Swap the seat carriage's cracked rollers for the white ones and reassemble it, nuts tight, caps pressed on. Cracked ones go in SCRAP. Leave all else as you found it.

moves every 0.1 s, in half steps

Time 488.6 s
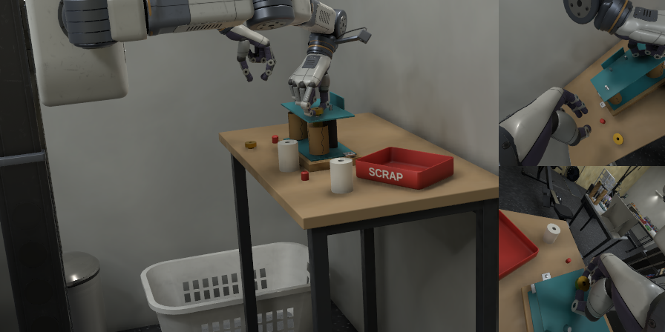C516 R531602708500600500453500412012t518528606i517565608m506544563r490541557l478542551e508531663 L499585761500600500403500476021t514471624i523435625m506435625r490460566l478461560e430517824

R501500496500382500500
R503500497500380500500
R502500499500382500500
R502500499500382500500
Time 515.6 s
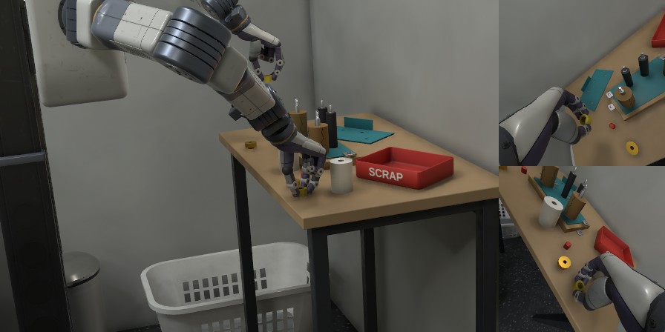C516 R519627655499600502574499567014t515531624i524560626m506561625r490543556l478542551e477538569 L504587771500600500403500475014t515469624i524439625m506440625r490459557l478459551e429517825

L430494597r500498499
L433496593
L440498581
L452500567
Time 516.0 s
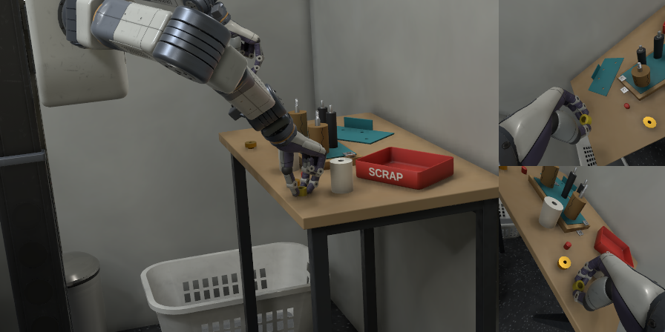C516 R518627655499600502574499567014t515531624i524560626m506561625r490543556l478542551e477538569 L491586788500600500403500475014t515469624i524439625m506440625r490457556l478459551e403524831

L466500548
L478500532
L490500516
L497500505
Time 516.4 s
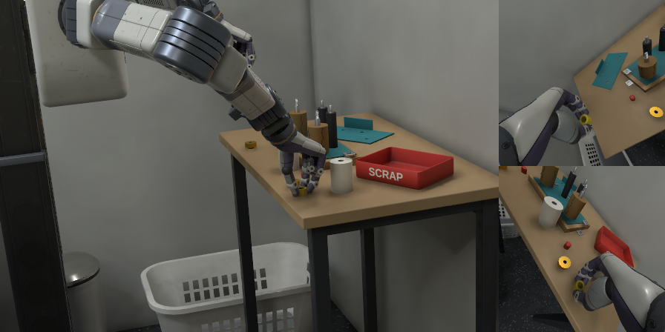C516 R519627655499600502574499567014t515531624i524560626m506561625r490543556l478542551e477538569 L487586794499600500403500475014t515469624i524439625m506440625r490457556l478459551e393528831

hold
hold
R500500500500502500500t501506499i499496499m500497499
R500500500500504500500t500499500i500499500m500499500
Rt500498500i500502500m500502500
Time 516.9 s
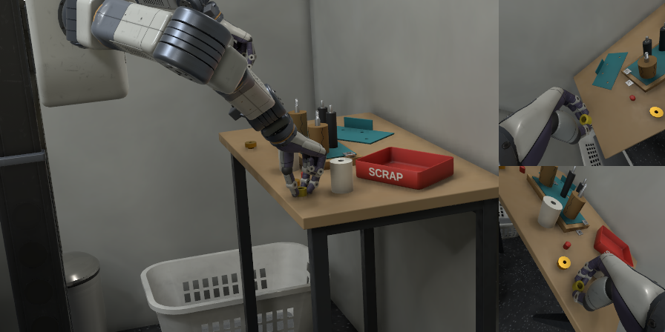C516 R519627655499600502575499566017t515529624i524561626m506561625r490543556l478542551e477538569 L487586794499600500403499475014t515469624i524439625m506440625r490457556l478459551e393528831

R500498500t500497500i500504500m500505500
R500484500t500491500i500513500m500512500r500499502l500499501
R500468502t500482500i500520499m500519500r500500504l501497503
R500450510t500486500r500499504l501498505
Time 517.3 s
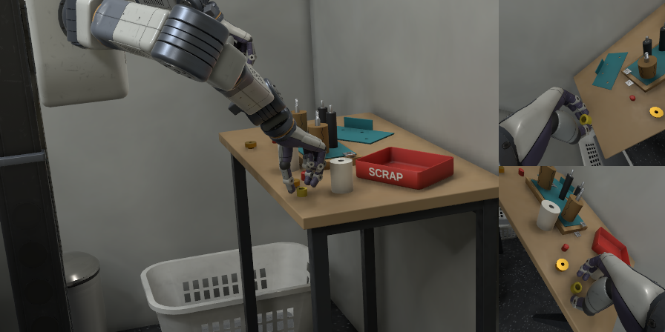C516 R519624655499600502575499566039t515520624i524574626m506573625r490543558l478540552e477537568 L487586794499600500403499475014t515469624i524439625m506440625r490457556l478459551e393528831

R501442521i500508500l500499503
R502432546500498500500r500497504l500500502
R503428568500496500500r500498504l500500502
R504426587r500499505
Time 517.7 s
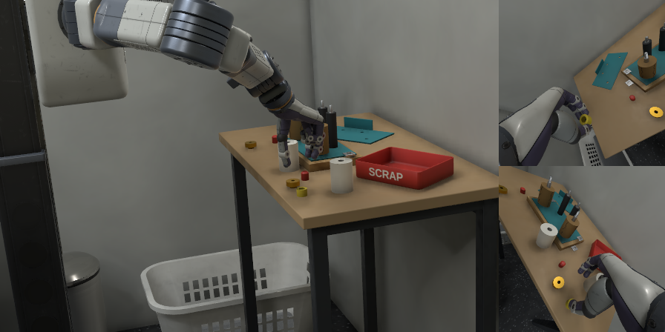C516 R519610664500600503574499567055t515512624i524582626m506582625r490540564l478539557e480534570 L487586794499600500403499475014t515469624i524439625m506440625r490457556l478459551e393528831

R505430594498496500500r500500502l501500502e568470563
R504434599r500500502e574464572
R503436601498496500500l501500502e572464580
R504440606
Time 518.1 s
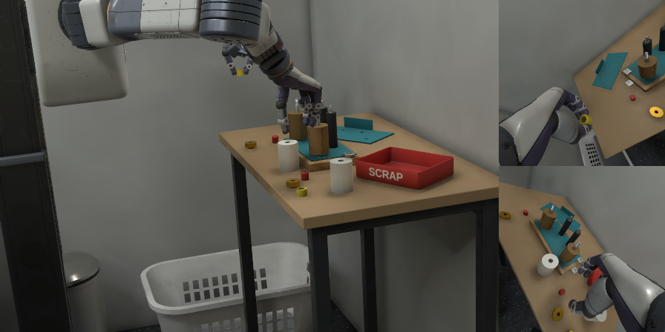C516 R520597683500600501573499568055t515512624i524582626m506582625r490540566l479539559e493528583 L487586794499600500403499475014t515469624i524439625m506440625r490457556l478459551e393528831

R504444608500496500500l500500501
R506450608500496500500
R505452610500496500500
R505456612500496500500e543468608
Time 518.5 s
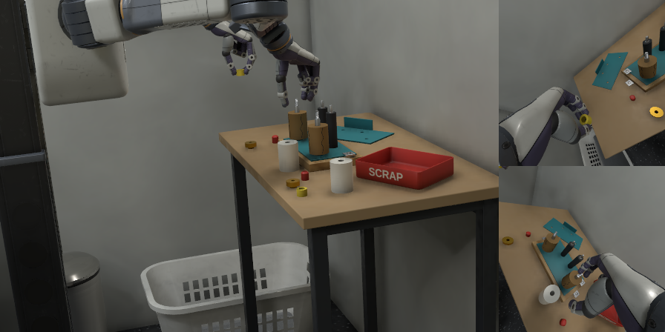C516 R520589701500600501571500570055t515512624i524582626m506582625r490540566l479539559e504523602 L487586794499600500403499475014t515469624i524439625m506440625r490457556l478459551e393527831

R504462614
R504470616500496500500
R504480618
R504498618500496500500
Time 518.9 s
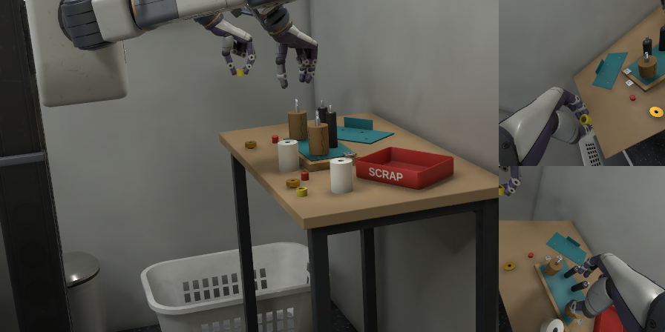C516 R521583726499600500570500572055t515512624i524582626m506582625r490540566l479539559e510518623 L487586794499600500403499475014t515469624i524439625m506440625r490457556l478459551e393528831

R504518614500496498500
R504548599
R504572579500498498500
R503586548500498500500
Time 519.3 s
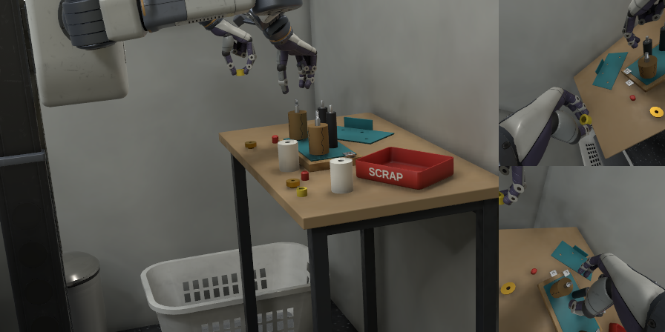C516 R522592744500600500568500573055t515512624i524582626m506582625r490540566l479539559e511524643 L487586794499600500403499475014t515469624i524439625m506440625r490457556l478459551e393528831

R502584525500496500500
R501574506
R500562500
R500548500
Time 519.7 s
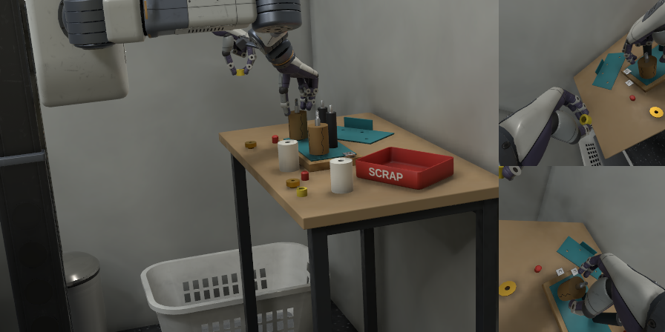C516 R522605746499600500567500574055t515512624i524582626m506582625r490540566l479539559e511532648 L487586794499600500403499475014t515469624i524439625m506440625r490457556l478459551e393528831

R500536500
R500522500
R500514498
hold
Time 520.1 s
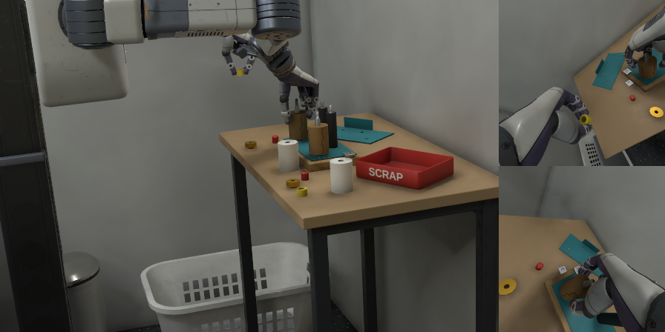C516 R522609746500600500567500574055t515512624i524582626m506582625r490540566l479539559e511536648 L487586794499600500403499475014t515469624i524439625m506440625r490457556l478459551e393528831

hold
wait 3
R500500500500498498500t500505500i500495500m500495500
R502500500500496498500
Rt500505500i500494500m500495500
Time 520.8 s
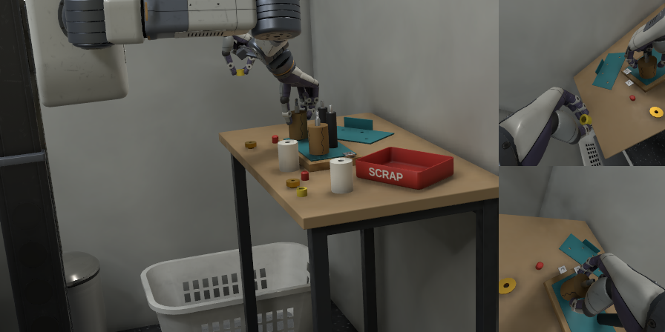C516 R522610746500600500566500575047t515516624i524577626m506577625r490540566l479539559e511536648 L487586794499600500403499475014t515469624i524439625m506440625r490457556l478459551e393528831

Rt500504500i500494500m500495500
Rt500504500i500494500m500495500
Rt500504500i500494500m500495500
Rt500499500i499499499m500495500
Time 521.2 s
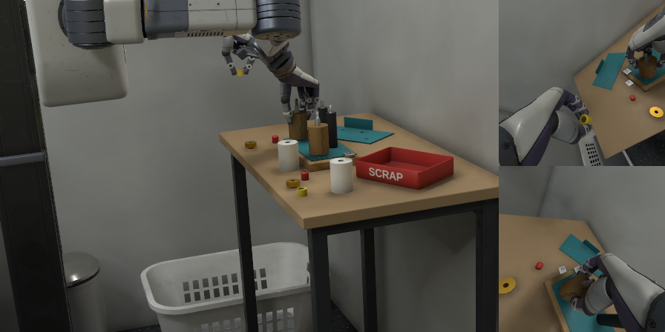C516 R522610746501600500566500575040t515518625i524572626m506572625r490540566l479539559e511536648 L487586794499600500403499475014t515469624i524439625m506440625r490457556l478459551e393528831

Rt500501500i499497499m500499500
Rt501513498i499492498m500496498r500500498l500500499
R498498500t501525495i499487498m500491497r500500497l501500497
R498482500t502532491i498483496m499487495r500500497
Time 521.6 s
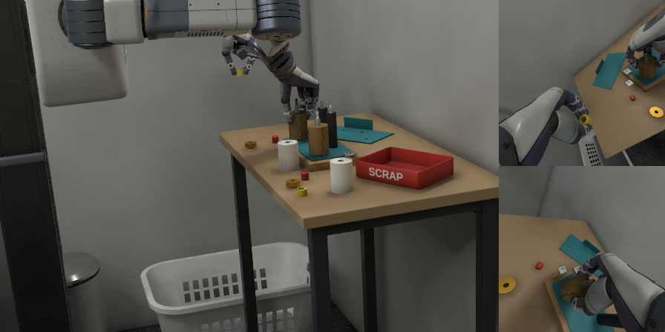C516 R522610746500600500566500575037t515519624i524572625m506571625r490540565l479539558e511536648 L487586794499600500403499475014t515469624i524439625m506440625r490457556l478459551e393528831

R500462500t502530491r500500497l501501497
R500434500t503530491i498482495m499485495r500500497
R500414500m500485495r500500497l500500498
R500402500r500500497l500500498
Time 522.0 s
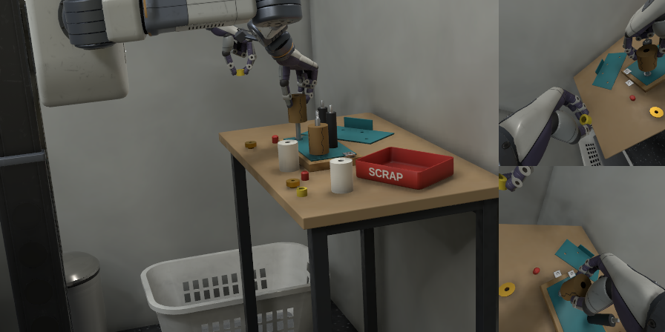C516 R522597746501600500566499575036t515520624i525571625m506571625r490540561l479540554e511529647 L487586794499600500403499475014t515469624i524439625m506440625r490457556l478459551e393528831

R500406500
R502422499r500501497l500501498
R506440493
R521458472500504502500
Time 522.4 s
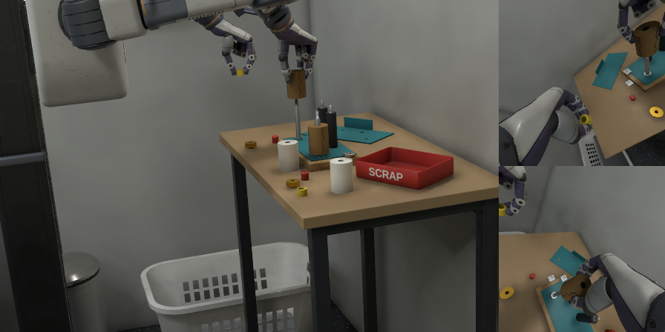C516 R523583745501600500566499575036t515520624i525571625m506571625r490541558l479541552e511521645 L487586794499600500403499475014t515469624i524439625m506440625r490457556l478459551e393528831

R536468449500508500500r500501499l500501499
R556478425500512500500e498480430
R569482407500512500500
R575488398500514500500r499501499
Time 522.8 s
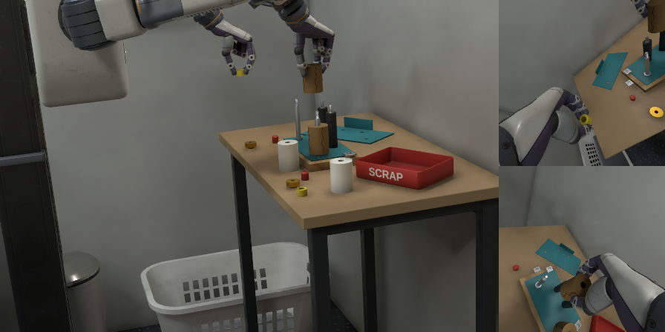C516 R534579731500600500571499570036t515520624i525571625m506571625r490541557l478541551e511517633 L487586794499600500403499475014t515469624i524439625m506440625r490457556l478459551e393528831

R575494398500514500500
R575502398500514500500
R577506399500514500500
R575512398498514500500
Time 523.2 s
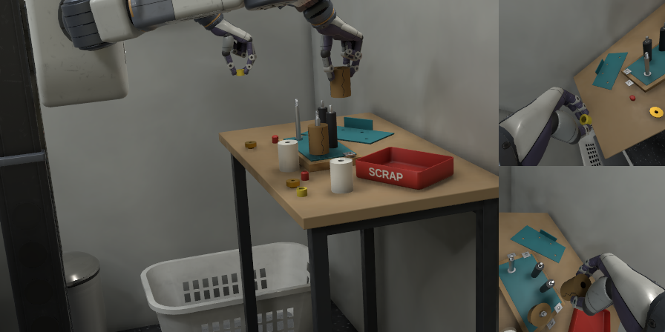C516 R548579711501600501578499563036t515520624i525571625m506571625r490542556l478541551e509519617 L487586794499600500403499475014t515469624i524439625m506440625r490457556l478459551e393528831

R574516400498514500500
R572524400500514500500
R574530400500514500500
R572538402500514500500e485520458
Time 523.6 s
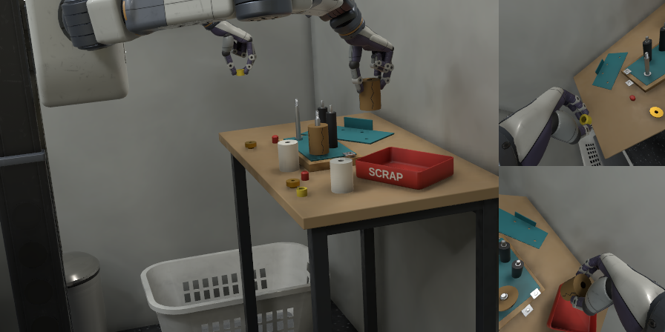C516 R562584692500600500583500556036t515520624i525571625m506571625r490542556l478541551e505522606 L487586794499600500403499475014t515469624i524439625m506440625r490457556l478459551e393528831

R571544406500514500500e487520466
R568556409500514500500e490524473
R562566418500514500500
R551570430498512500500
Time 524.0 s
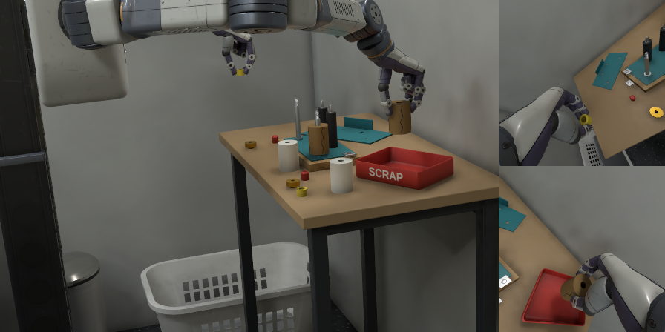C516 R575595676500600500588500548036t515520624i525571625m506571625r490542556l478541551e504527601 L487586794499600500403499475014t515469624i524439625m506440625r490457556l478459551e393528831

R540568443498510500500
R527552463500508498500
R517536479500506498500
R508518492
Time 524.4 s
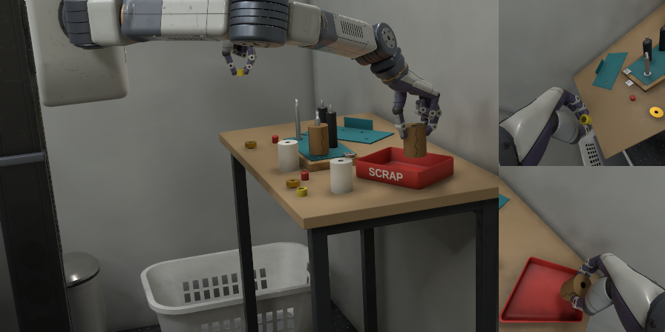C516 R580605669500600500590500544036t515520624i525571625m506571625r490542556l478541551e503532600 L487586794499600500403499475014t515469624i524439625m506440625r490457556l478459551e393528831

R503508497
hold
hold
R500512500
R500528500
